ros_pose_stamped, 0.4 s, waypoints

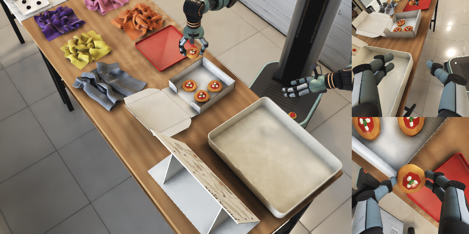R 548 -345 892, 8 4 -100, 49 -87 0, 57, tips 0 -37 145, 12 37 146, -12 37 146. L 560 118 955, 15 -79 -60, -96 4 -29, 69, tips 0 44 146, 12 -42 146, -12 -43 147. Base. Camera 1581 282 2133, -46 -33 -82, -55 83 -3
right_pose: {position: {x: 0.5480, y: -0.3453, z: 0.8919}, orientation: {x: -0.967, y: -0.252, z: -0.046, w: 0.011}}
right_gripper: {position: 0.0573}
right_thumb: {thumb_x: 0.0000, thumb_y: -0.0372, thumb_z: 0.1451}
right_index: {index_x: 0.0115, index_y: 0.0371, index_z: 0.1463}
right_middle: {middle_x: -0.0115, middle_y: 0.0372, middle_z: 0.1464}
left_pose: {position: {x: 0.5595, y: 0.1182, z: 0.9547}, orientation: {x: 0.571, y: -0.688, z: 0.392, w: 0.218}}
left_gripper: {position: 0.0692}
left_thumb: {thumb_x: 0.0000, thumb_y: 0.0437, thumb_z: 0.1455}
left_index: {index_x: 0.0115, index_y: -0.0424, index_z: 0.1463}
left_middle: {middle_x: -0.0115, middle_y: -0.0428, middle_z: 0.1466}
base: {forward: 0.0000, left: 0.0000, turn_left: 0.000}

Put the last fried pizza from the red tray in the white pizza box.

right_pose: {position: {x: 0.5829, y: -0.2741, z: 0.8748}, orientation: {x: -0.965, y: -0.251, z: -0.067, w: 0.016}}
right_gripper: {position: 0.0417}
right_thumb: {thumb_x: 0.0000, thumb_y: -0.0317, thumb_z: 0.1449}
right_index: {index_x: 0.0115, index_y: 0.0335, index_z: 0.1460}
right_middle: {middle_x: -0.0115, middle_y: 0.0332, middle_z: 0.1461}
left_pose: {position: {x: 0.5595, y: 0.1189, z: 0.9545}, orientation: {x: 0.571, y: -0.688, z: 0.392, w: 0.218}}
left_gripper: {position: 0.0701}
left_thumb: {thumb_x: 0.0000, thumb_y: 0.0440, thumb_z: 0.1455}
left_index: {index_x: 0.0115, index_y: -0.0427, index_z: 0.1463}
left_middle: {middle_x: -0.0115, middle_y: -0.0432, middle_z: 0.1466}
